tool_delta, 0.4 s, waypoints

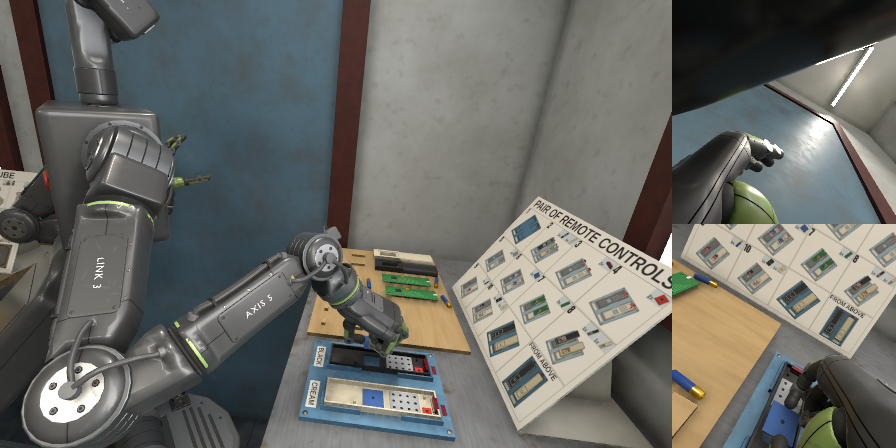R 95 395 497, 3 98 19, 100 -2 -6, 15, tips 17 25 107, 17 67 108, 6 44 68, -10 41 60, -21 40 55. L -367 172 926, 82 -49 29, 50 86 6, 96, tips 15 12 123, 21 -106 124, 4 -106 125, -13 -107 122, -28 -104 102. Base. Camera 435, 3 33 94, 100 -8 0

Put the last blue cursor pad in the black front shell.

R489501517500500501485t500502499i500495498m500500500r500500500l500500500 L500500500498499499500t500500500i500500500m500500500r500500500 B500500500
